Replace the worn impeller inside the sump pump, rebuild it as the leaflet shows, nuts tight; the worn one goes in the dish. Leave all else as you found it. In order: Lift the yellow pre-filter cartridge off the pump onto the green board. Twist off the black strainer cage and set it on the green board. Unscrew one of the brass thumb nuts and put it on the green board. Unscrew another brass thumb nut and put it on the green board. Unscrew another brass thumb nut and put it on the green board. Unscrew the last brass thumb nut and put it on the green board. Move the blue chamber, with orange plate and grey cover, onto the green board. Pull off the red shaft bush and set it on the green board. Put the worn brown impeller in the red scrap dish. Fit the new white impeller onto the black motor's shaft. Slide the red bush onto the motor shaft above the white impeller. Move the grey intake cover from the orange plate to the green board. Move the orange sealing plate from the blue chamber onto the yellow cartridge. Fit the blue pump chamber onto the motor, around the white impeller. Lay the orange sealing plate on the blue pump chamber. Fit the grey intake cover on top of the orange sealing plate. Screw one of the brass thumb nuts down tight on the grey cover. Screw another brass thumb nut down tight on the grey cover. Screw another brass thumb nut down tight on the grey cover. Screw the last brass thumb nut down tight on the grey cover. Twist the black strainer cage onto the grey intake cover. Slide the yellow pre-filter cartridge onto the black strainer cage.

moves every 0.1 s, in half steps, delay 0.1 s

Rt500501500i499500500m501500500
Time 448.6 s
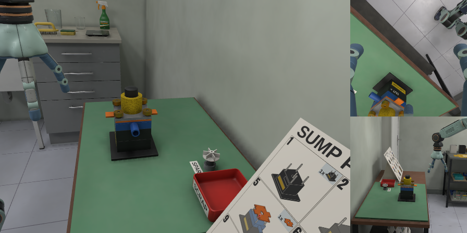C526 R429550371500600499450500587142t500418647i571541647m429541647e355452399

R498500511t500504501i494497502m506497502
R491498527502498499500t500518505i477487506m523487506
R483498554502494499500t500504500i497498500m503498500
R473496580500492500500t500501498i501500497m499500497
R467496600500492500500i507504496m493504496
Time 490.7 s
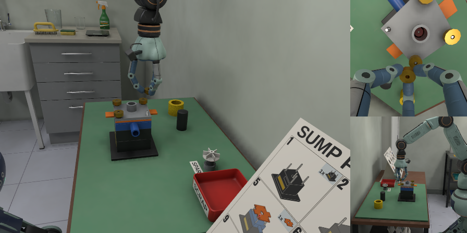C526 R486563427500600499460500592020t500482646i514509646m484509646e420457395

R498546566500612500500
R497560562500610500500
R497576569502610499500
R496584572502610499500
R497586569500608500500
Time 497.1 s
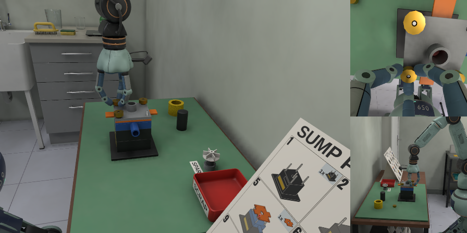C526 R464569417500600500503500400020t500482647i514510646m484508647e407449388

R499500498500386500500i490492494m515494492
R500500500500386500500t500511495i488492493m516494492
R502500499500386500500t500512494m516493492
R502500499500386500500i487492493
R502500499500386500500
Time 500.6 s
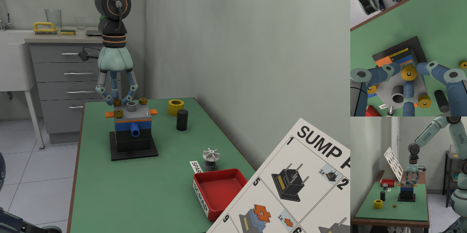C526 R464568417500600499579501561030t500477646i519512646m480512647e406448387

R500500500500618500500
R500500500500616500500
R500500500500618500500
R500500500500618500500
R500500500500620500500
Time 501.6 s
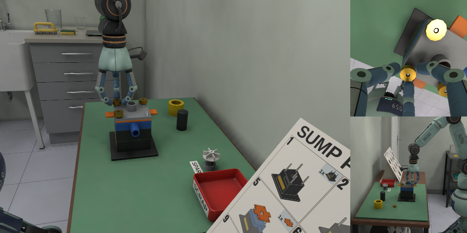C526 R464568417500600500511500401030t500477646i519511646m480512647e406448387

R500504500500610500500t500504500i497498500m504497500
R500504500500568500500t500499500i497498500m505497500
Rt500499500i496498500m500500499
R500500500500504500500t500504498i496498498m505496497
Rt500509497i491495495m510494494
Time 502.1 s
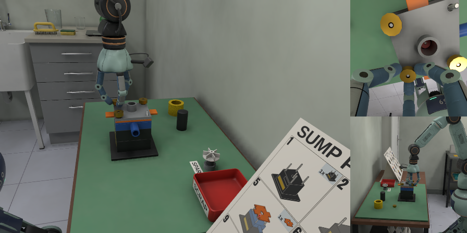C526 R464569417500600500449500414022t500480646i516509647m484510647e406448387

R501500502500492500500t500507498i493497496m508495496
R501500502500452500500t500506498i493496496m509494496
R500500500500410500500t500506498i492495496
R500500500500390500500t500507497i492494496m511493495
R500500500500386500500t500508497i491493495m512493494
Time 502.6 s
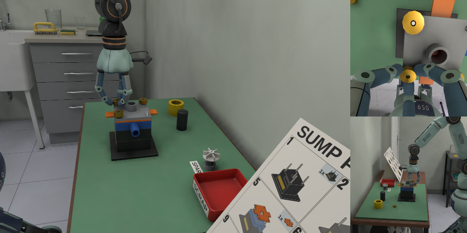C526 R464569417500600500502500400020t500482646i514510646m485509646e407448388

R500500500500386500500t500509496m513493493
R500500500500388500500i490492494
R500500500500386500500t500510496i489493494m513492493
R500500500501386502500t500510495
R500500500501386502500
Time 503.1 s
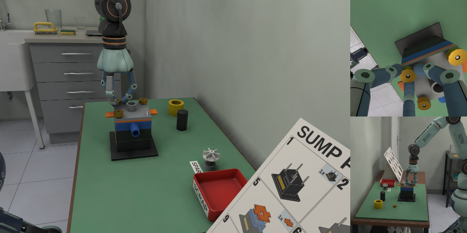C526 R464569417500600499583500445020t500482646i515509646m486509646e407449388

R499500498502386499500
R499498498502386499500
R499498498500386500500
R500500500500386500500
R500500500500386500500
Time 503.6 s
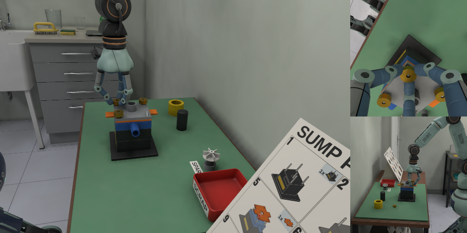C526 R464569417500600500589500546019t500482646i515509646m486510646e407449388

R499498498500384500500
R499498498500386500500
R501500497500386500500
R501500497502386499500
R502498499502384499500
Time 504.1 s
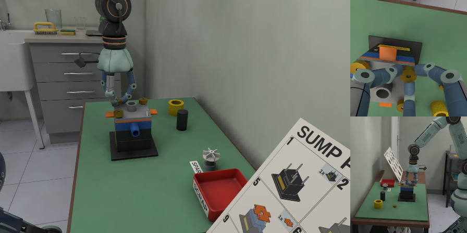C526 R464569417499600500502500600019t500482645i515509646m486510646e407449388

R502498499500386500500
R502500499500388500500
R502500499500386500500
R502498499502386499500
R502498499502396499500t500507497i491493495m510493495
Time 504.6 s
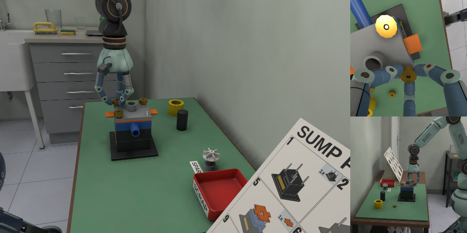C526 R464569417499600500413499549019t500482645i515509646m486510646e407449388

R502498499499440498500t500502499i497498498m503498498
R502498499499486498500t500499500i501501500m499500500
R500498500500522500500t500497500i503501500m498501500
R500496500500546500500i502501500
R500496500500578500500
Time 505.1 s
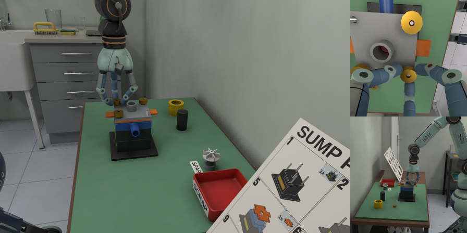C526 R464568417500600500403500526024t500480646i517510646m484512647e406448387

R500496500500604500500
R500498500500614500500
R500498500500618500500i501500500m498500500
R500500500498618501500t500499500
R500500500499618503500
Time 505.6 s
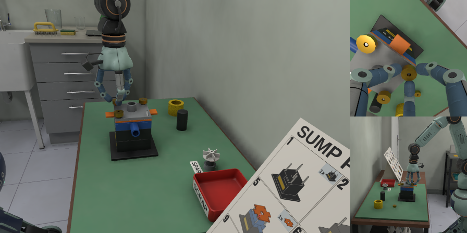C526 R464568417500600499480501598027t500479646i518511646m482512647e406448387

R500500500500620500500t500499501m499500500
R500500500500618500500t500499501i501500501m499500500
R500500500500616500500
R500500500500618500500
R500500500500620500500
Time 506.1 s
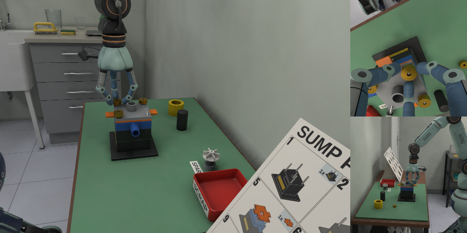C526 R464568417500600500571500570029t500478647i520511647m481512647e406448387

R500500500500618500500
R500500500500616500500
R500500500501618502500
R500500500501620502500
R500500500498618501500
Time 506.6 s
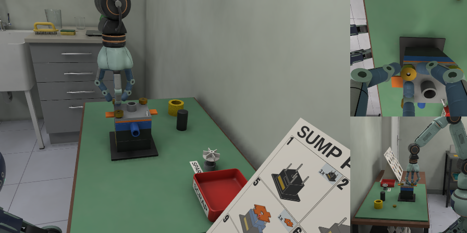C526 R464568417500600500594500466029t500478647i520511647m481512647e406448387

R500500500498618501500
R500500500500618500500
R500502500500618500500
R500504500500618500500t500505500i495497500m504497500
R500504500498618501500
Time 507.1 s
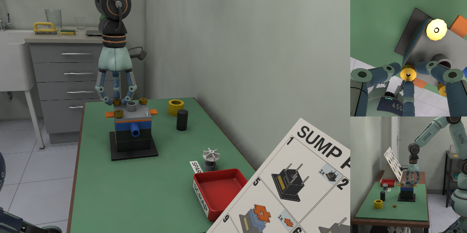C526 R464568417499600500511500401029t500478647i520511647m481512647e406448387

R500504500498612501500t500505500i494497500m504497500
R500504500500570500500t500500499i497498499m501499500
Rt500504498i494497497m506496497
Rt500508496i489494494m511493494
Ri490495495
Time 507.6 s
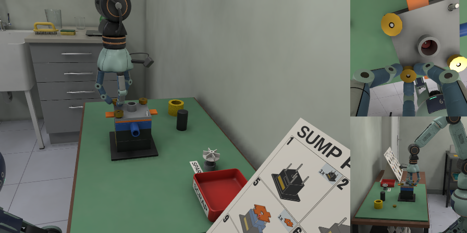C526 R464569417499600500449500414021t500481646i516508647m484510647e406448387

R500500500499492498500
R500500500499454498500m509494495
R500500500500410500500
R500500500500390500500
R500500500500386500500t500509497i489494495m511494495
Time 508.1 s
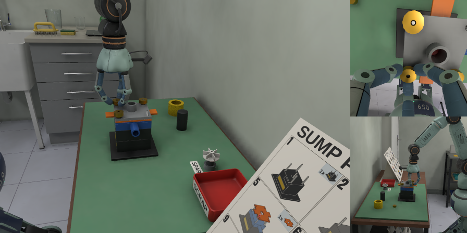C526 R464569417500600500492500400020t500482646i515509647m483509646e406448388

R500500500500386500500t500510496i488493494m513494494
R500500500500388500500t500511496i487492493m514493493
R500500500500386500500
R500500500501386502500i487491493
R500500500501386502500
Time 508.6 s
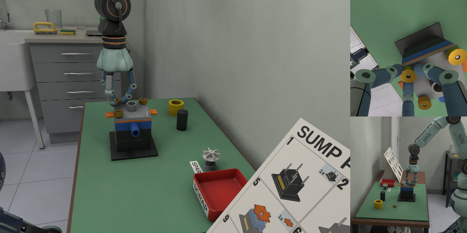C526 R464569417500600499583500445020t500482646i515509647m484509646e406448388

R499500498502386499500
R499500498502386499500
R502500499500386500500
R502500499500386500500
R500500500500386500500
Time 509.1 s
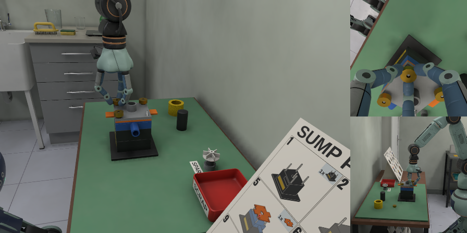C526 R464569417499600500589501546020t500482647i515509647m484509646e406448387

R500500500500384500500
R500500500500386500500
R502500499502388499500
R502500499502386499500
R500500500502386499500
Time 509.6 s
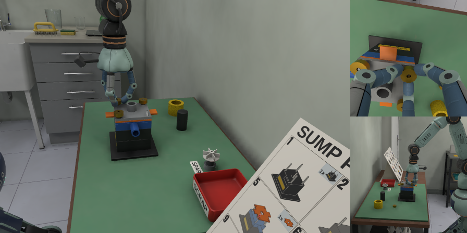C526 R464569417499600500491500600020t500483646i515509647m484509646e406448387

R500500500500386500500
R500500500499384498500
R500500500502386499500t500510495i487490492m514494493
R502500499502386499500
R502500499500396500500t500508496i490492494m511495495
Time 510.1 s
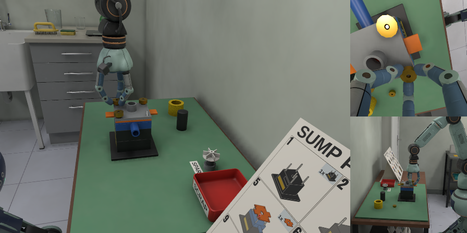C526 R464569417499600500413499549020t500483646i515509647m484509646e406448387

R500498500500440500500t500502499i496497498m504498498
R500498500500488500500t500499500i501501500m499500500
R500498500500522500500t500497500i502502500m497501500
R500498500500546500500t500496500i503502500m497501500
R500496500500578500500
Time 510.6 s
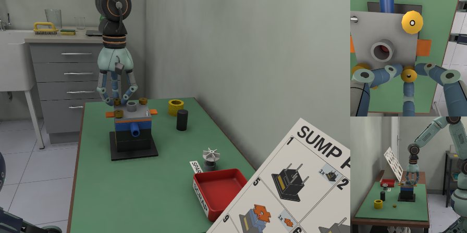C526 R464568417499600500405500531026t500479646i517511647m481511646e406448387

R500496500500604500500i503501500m499500500
R500496500500616500500t500499500
R500498500498618501500
R500500500498618501500m500501500
R500502500500620500500
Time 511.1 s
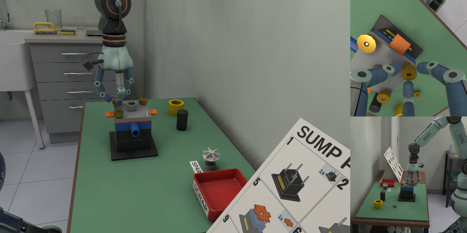C526 R464567417500600500469500595030t500477646i520512647m480511647e406448387

R500502500500618500500
R500500500500618500500
R500500500500618500500
R500500500501616502500
R500500500501618502500
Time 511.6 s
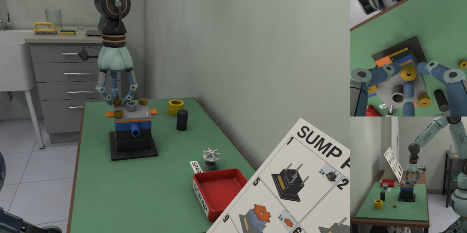C526 R464568417500600500579500561030t500477646i520512647m480512647e406448387

R500500500498618501500
R500500500498618501500
R500500500500620500500
R500500500500618500500
R500500500500618500500
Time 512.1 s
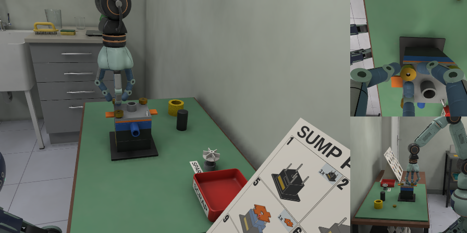C526 R464568417500600500594500466030t500477646i520512647m480512647e406448387

R500500500500618500500
R500500500500618500500
R500500500498618501500
R500502500498618501500t500505500i495497499m504497500
R500504500500618500500
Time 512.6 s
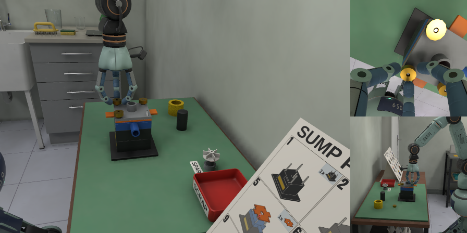C526 R464568417499600500511500401030t500477646i520512647m480512647e406448387

R500506500500610500500t500505500i495497500m504497500
R500504500500568500500t500499500i496498500m500500499
R500502500500526500500t500502499i498499499m503498499
Rt500506497i493497496m508495496
Rt500507497i492497496m509494496
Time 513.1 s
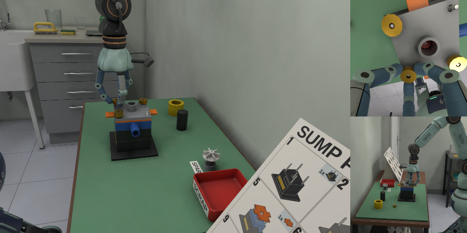C526 R464569417500600500449500414021t500482646i516508646m484510646e406448387

Rt500507497i491496495m509494495
Rm510494495
R500500500500474500500i491496496
R500498500500428500500
R500498500500398500500
R500500500500388500500
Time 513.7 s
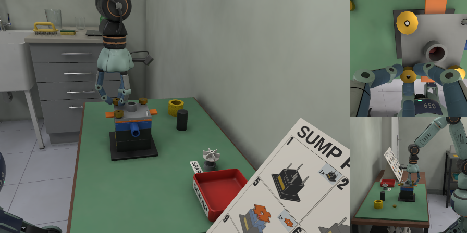C526 R464569417499600500482500402020t500482646i515508646m484509646e407448388

R499500498502386499500t500509496i489495494m512494494
R499498498502386499500t500510496i488494494m514493493
R499498498500388500500
R499500498500386500500i487494494
R499500498500384500500
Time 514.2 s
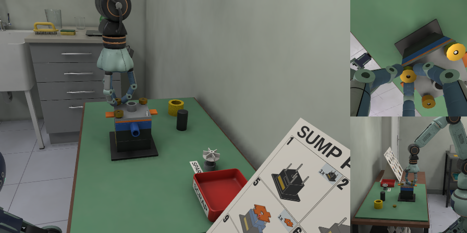C526 R464569417500600500577500436020t500482646i516507646m485509646e406448387

R499498498500388500500
R502498499500386500500
R502500499502386499500
R501500497502386499500
R502498499500388500500
